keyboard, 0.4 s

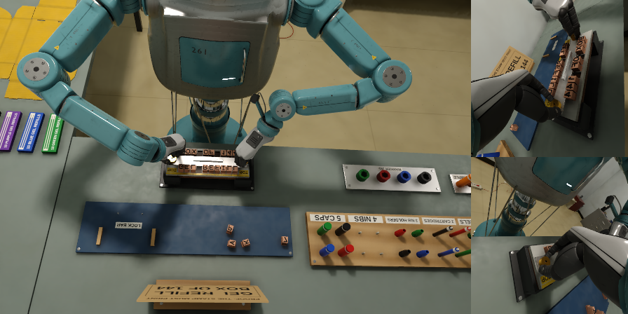R -97 931 470, -1 100 -1, 76 1 65, 8, tips 14 29 124, 16 61 125, 7 44 66. L 118 929 469, 2 100 0, 66 -1 75, 8, tips 16 -30 124, 15 -62 126, 6 -44 66. Base. Camera 1017, 9 89 46, 100 -10 0

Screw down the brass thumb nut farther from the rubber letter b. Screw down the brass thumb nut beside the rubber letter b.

R> d1 e30 x8 middle 0 0 -1 L> a2 e30 x8 middle 0 -1 -3
